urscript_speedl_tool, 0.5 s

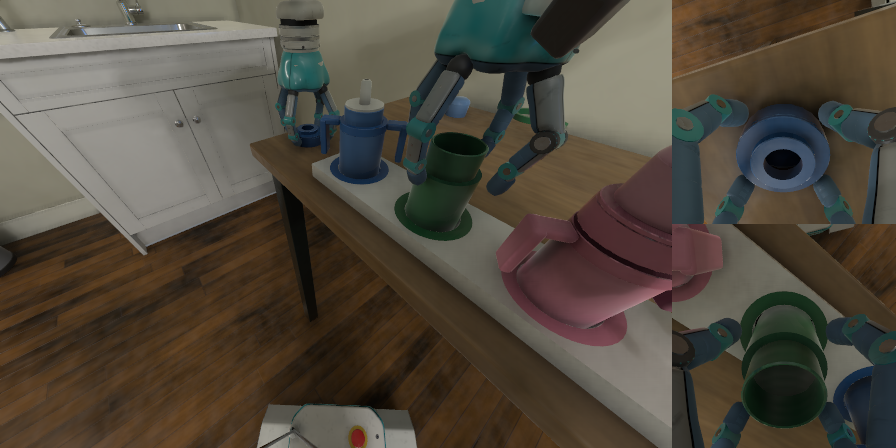R 113 108 197, 0 100 -1, -51 1 86, 76, tips 0 -45 123, 45 0 123, 0 45 123, -45 0 123. L -54 181 436, 0 100 0, 41 0 91, 66, tips 0 39 123, 40 0 123, 0 -40 123, -40 0 123. Base. Camera 1001, 0 71 71, 100 0 0

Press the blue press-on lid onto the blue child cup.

speedl(in_tool([0.001, -0.001, -0.072, 0.00, 0.00, 0.00]), a=5) # right
rq_move(80) # right
set_thumb([0.000, 0.000, 0.000]) # right
set_index([0.000, 0.000, 0.000]) # right
set_middle([0.000, 0.000, 0.000]) # right
set_ring([0.000, 0.000, 0.000]) # right
speedl(in_tool([0.000, 0.000, 0.002, 0.00, 0.00, 0.00]), a=5) # left
rq_move(150) # left
set_thumb([0.000, -0.006, 0.000]) # left
set_index([-0.009, 0.000, 0.000]) # left
set_middle([0.000, 0.011, 0.000]) # left
set_ring([0.011, 0.000, 0.000]) # left
set_base([0.000, 0.000, 0.000])
